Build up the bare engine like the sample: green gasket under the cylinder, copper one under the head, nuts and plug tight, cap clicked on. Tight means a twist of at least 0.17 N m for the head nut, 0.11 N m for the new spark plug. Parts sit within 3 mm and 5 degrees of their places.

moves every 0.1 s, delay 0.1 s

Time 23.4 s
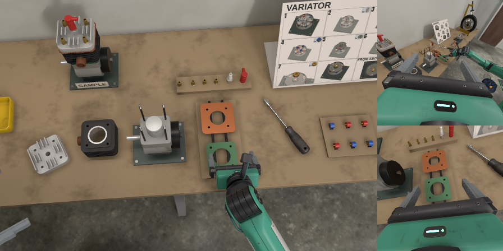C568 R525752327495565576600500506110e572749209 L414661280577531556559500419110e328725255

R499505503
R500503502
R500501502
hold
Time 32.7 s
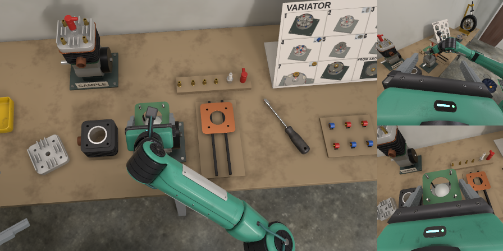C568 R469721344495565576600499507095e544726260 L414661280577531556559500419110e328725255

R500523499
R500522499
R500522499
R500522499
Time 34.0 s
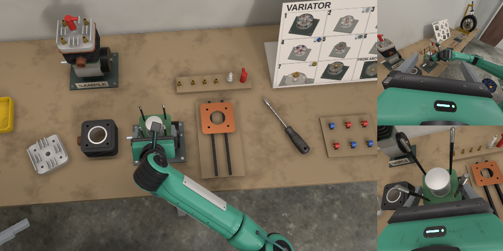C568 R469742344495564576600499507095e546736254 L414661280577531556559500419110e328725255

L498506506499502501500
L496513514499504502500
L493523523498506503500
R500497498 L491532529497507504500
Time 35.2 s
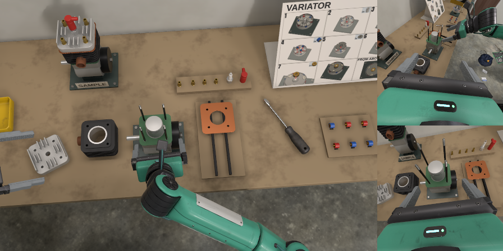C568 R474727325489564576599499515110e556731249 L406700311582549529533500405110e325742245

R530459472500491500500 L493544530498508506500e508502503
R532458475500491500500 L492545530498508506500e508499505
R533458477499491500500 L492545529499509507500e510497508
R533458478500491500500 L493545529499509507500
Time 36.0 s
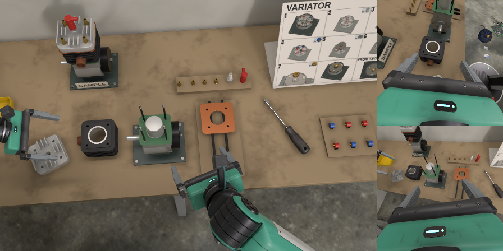C568 R501694306470564571592499540110e582711227 L401739336578562506508500400110e333741250

R529475487 L501533518
R521484490 L501523512
R511493494 L503514506
L504508502
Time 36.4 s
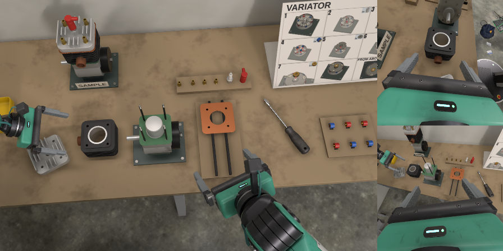C568 R513685301467564569590499543110e588704216 L402752343577564504506500400110e338740252

L504504500
L502503500
L501502499
hold
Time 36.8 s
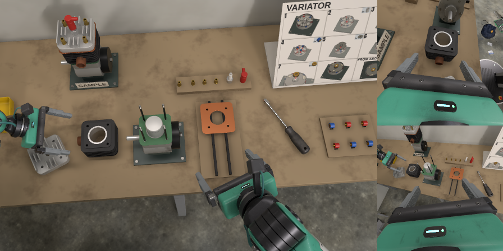C568 R513685301467564569590499543110e589703214 L403754343577564505506500400110e340741253

hold
L500499499
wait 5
L498498498
L498498497
hold
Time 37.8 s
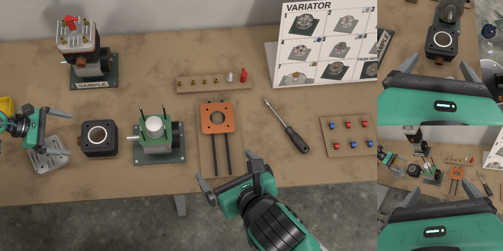C568 R513685301468564569590499543110e589703214 L404754343577564505506500400110e340741252

hold
hold
L507506499
L514512499e513507501
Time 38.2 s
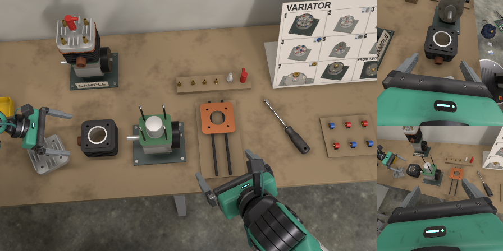C568 R513685301468564569590499543110e589703214 L403754343577564505507500400110e339741252

L521517499
L524517500500499500500
L525514501
L525510501
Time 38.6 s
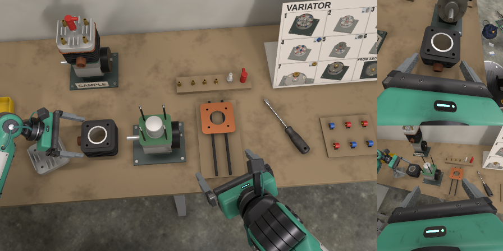C568 R513685301468564569590499543110e589703214 L411760343577564505507500400110e345744252

L526507501
L524504501
L520502501
L514500500
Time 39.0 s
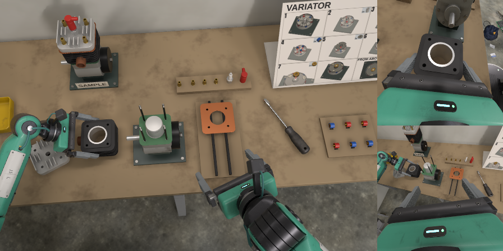C568 R513685301468564569590499543110e589703214 L423764344576564505507500400110e351745254

L508499499
L503499499
hold
L499499499500500500460
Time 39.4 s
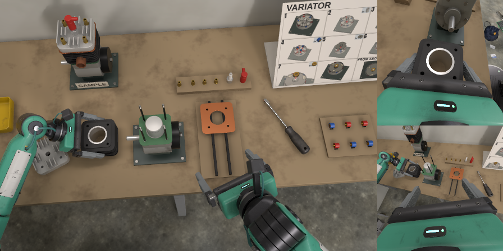C568 R513685301468564569590499543110e589703215 L426765344576564505507500400110e353745254

L499498499500500500460
L500498498501500500460
L500498499501500500490
L500498499500500500490
L500498499501500500490
hold
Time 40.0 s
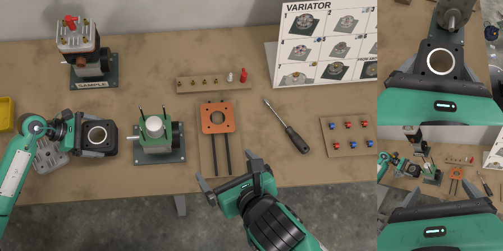C568 R513685301468564569590499543110e589703214 L426765344576564505507500400106e353744254

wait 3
L497489498
L494479496501499500500
R499498498 L494469488501494500500e488504494
L495462479501488499500e482512486
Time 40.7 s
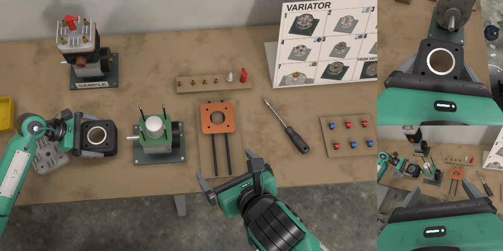C568 R513685302468564569590500543110e589703214 L426764344576565506508499400106e352745254

L495458471501484499500e479517481
L496457470501482498500e480514483
L498457473501482498500e483509487
L498459475500482498500e487504491
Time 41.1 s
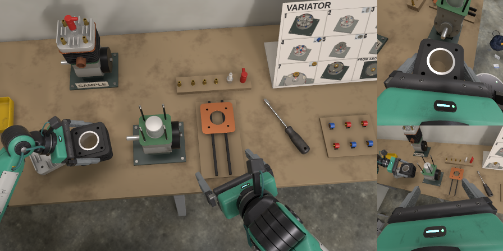C568 R513685301468564569590499543110e589703214 L424749334572565523529501404106e343751247

L497456477500482499500
L496455477501481499500
L496454479501481499500
L496455479501482498500
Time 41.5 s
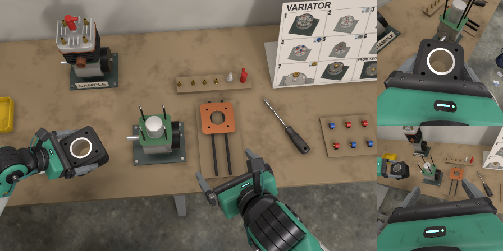C568 R513685301467564569590499543110e589703214 L423737326565566539551500414106e338751244

L496454480501482498500
L495453480501481499500e510489513
L495452481501481499500e514485517
L495452480501482499500e505474520
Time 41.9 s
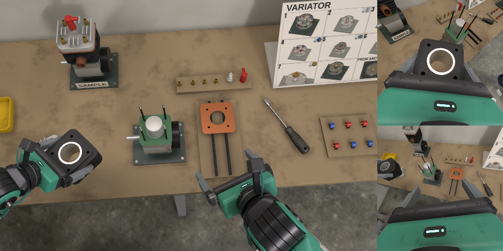C568 R513685301467564569590499543110e589703214 L421718317550565557575500434106e339747248

L495451479501484500500e489458523
L494452478502486500500e478445522
L495459480502491500500e477450516
L495469485e483463509
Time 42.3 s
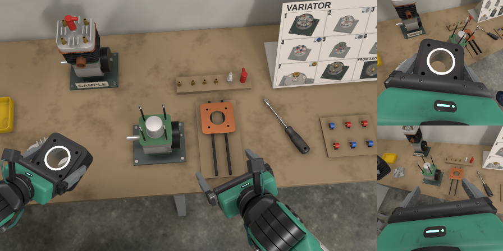C568 R513685301467564569590499543110e589703214 L419701309535565567589500454106e337732256

L497482492e491480504
L498490497e494493501
Le497498500
hold
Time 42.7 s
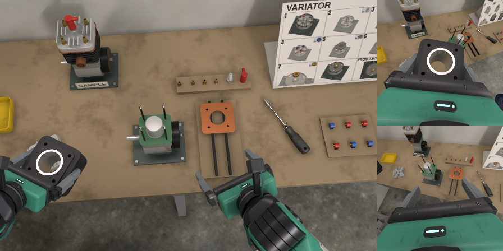C568 R513685301468564569590499543110e589703214 L419695306533565568590500456106e333722259

hold
hold
L498493497501500499500
hold
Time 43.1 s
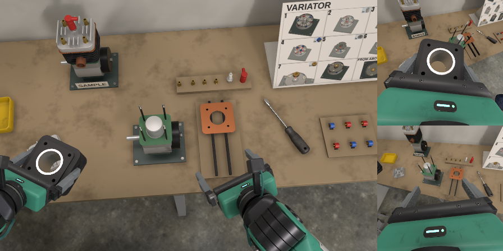C568 R513685301468564569590499543110e589703214 L419695306533565569590500457106e333722259

hold
hold
B500498501
B500493504
B500484509
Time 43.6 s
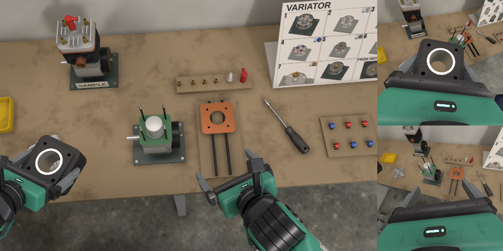C568 R513685301468564569590499543110e589703214 L418695306533565569590500457106e333722259

B500475514
B500467519
B501459524
B501452528
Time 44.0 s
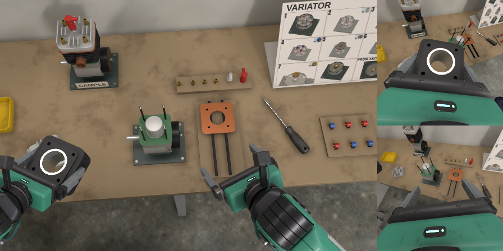C568 R516685305465564568589499546110e596703221 L422695306531565570592500460106e339722255

B501446531
B501440535
B502434538
B502431539
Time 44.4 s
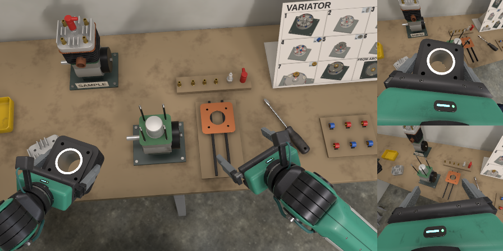C568 R525685314459564565584499554110e612703237 L430695306524565572595500468106e352722249

B502429541
B502426543
B503425543
B503426542
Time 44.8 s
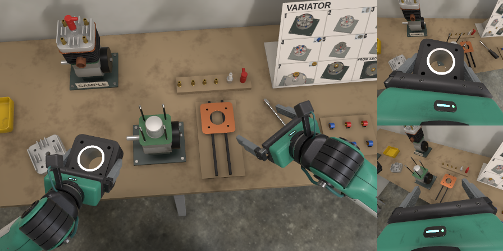C568 R535685327452564559577499563110e630703261 L443695308516565575598500480106e371722242

B502428542
B502429541
B502433539
B502438536
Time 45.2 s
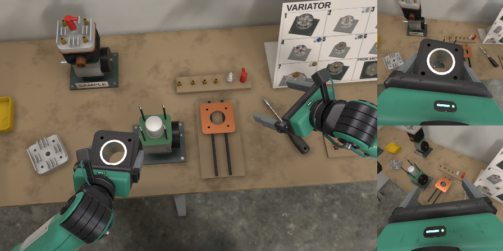C568 R544685342445564553569499572110e646703287 L454695312506565576600500492106e391722237

B501443533
B501448530
B501455526
B501463521
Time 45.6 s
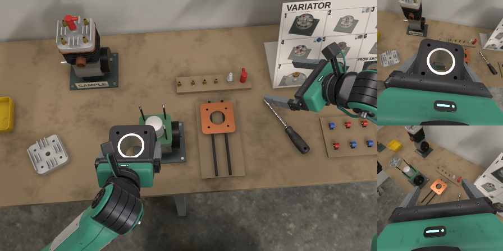C568 R550685354440564547562499579110e656703310 L463695316499565576600500502106e408722235

B500471517
B500479512
B500488507
hold
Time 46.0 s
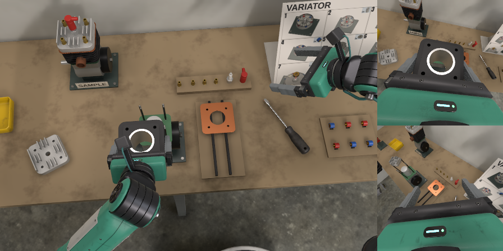C568 R552685361437564544557500582110e661703323 L468695318495565576600500507106e417722234

hold
hold
hold
hold
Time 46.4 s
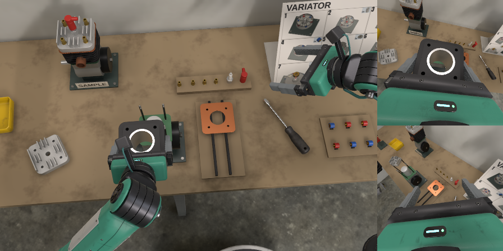C568 R552685361437564544557499582110e662703324 L468695318495565576600500507106e417722235

L504497498
L505500499
L507502499
L506502499
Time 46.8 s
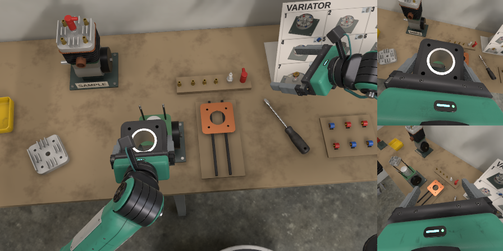C568 R553685361437564544557499582110e662703323 L469695319495565576600500507106e418722235

L504502498
L502502497
L500501497
L500500497
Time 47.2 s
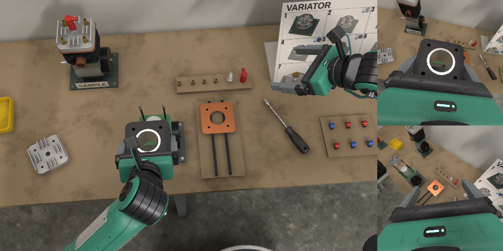C568 R553685361437564544557499582110e662703323 L471699319495565576600500507106e419724235

hold
L501496496
L500495496
hold
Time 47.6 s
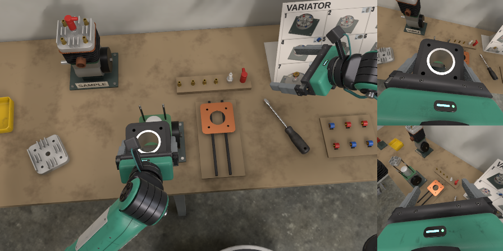C568 R552685361437564544557499582110e662703323 L471700320495565576600500507106e419725234

L500495497
hold
hold
hold
L500494505
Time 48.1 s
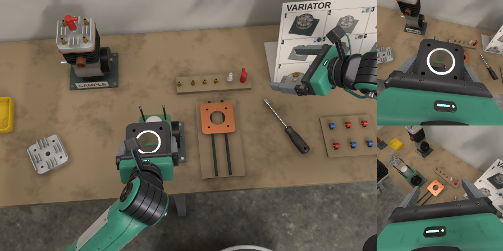C568 R552685361437564544557499582110e662703323 L471701320495565576600500507106e419725234

L499494514502500500500
L499495525
L499495530
L499494533
